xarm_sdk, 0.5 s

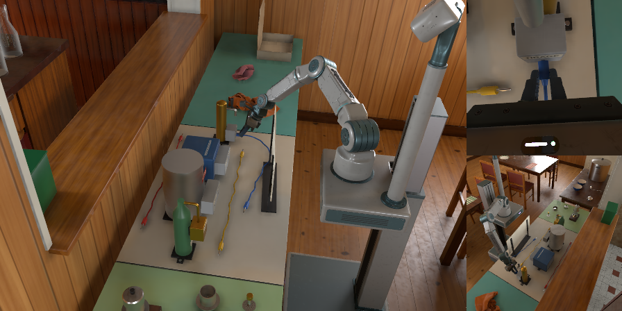R 544 -458 796, 49 0 -87, 1 -100 1, 17. Base. Camera 329 1399 2045, 11 -79 -60, -99 -16 3
arm.set_servo_cartesian([543.6, -458.3, 796.0, 179.5, -29.2, 0.5])
arm.set_gripper_position(128)
base.move(0.0, 0.0, 0.0)

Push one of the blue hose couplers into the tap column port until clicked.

arm.set_servo_cartesian([552.2, -458.1, 797.8, 179.4, -30.1, 0.7])
arm.set_gripper_position(0)
base.move(0.1, 0.0, 0.0)
